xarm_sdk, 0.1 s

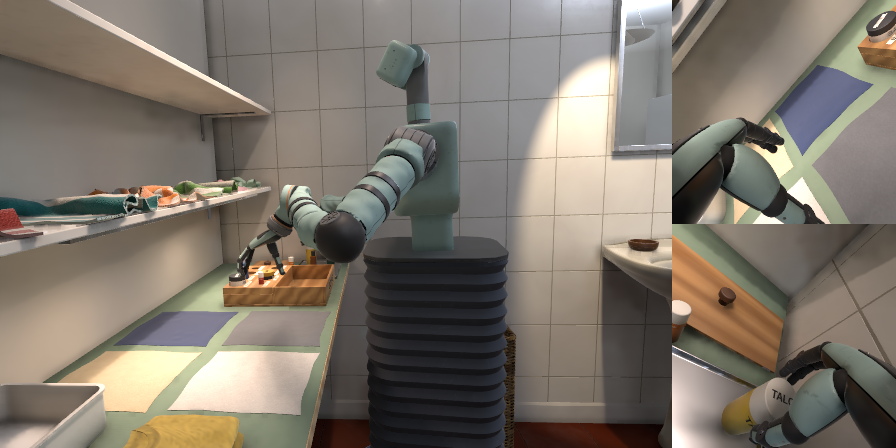R 491 -593 101, 0 0 -100, 97 -24 0, 57, tips 13 6 105, 17 76 106, 3 75 105. L 398 231 183, 0 0 -100, -100 -10 0, 81, tips 13 10 103, 18 -89 104, 3 -90 105. Base. Camera 14 1196 438, 19 -97 -14, -98 -19 -4
right.set_servo_cartesian([490.9, -592.7, 100.8, -179.7, 0.0, 76.1])
right.set_gripper_position(604)
right.move_thumb(12.9, 5.6, 104.8)
right.move_index(17.3, 75.9, 105.8)
right.move_middle(3.3, 75.2, 105.0)
left.set_servo_cartesian([398.3, 230.6, 183.2, 179.9, 0.1, -84.3])
left.set_gripper_position(850)
left.move_thumb(12.8, 10.3, 103.3)
left.move_index(17.8, -89.0, 104.3)
left.move_middle(3.5, -89.5, 105.3)
base.move(0.0, 0.0, 0.0)

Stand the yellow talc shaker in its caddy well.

right.set_servo_cartesian([491.2, -592.8, 93.9, -179.8, 0.1, 76.1])
right.set_gripper_position(627)
right.move_thumb(12.7, 3.2, 104.8)
right.move_index(17.3, 75.4, 105.7)
right.move_middle(3.3, 76.2, 105.1)
left.set_servo_cartesian([398.4, 230.5, 183.2, 179.8, 0.1, -84.3])
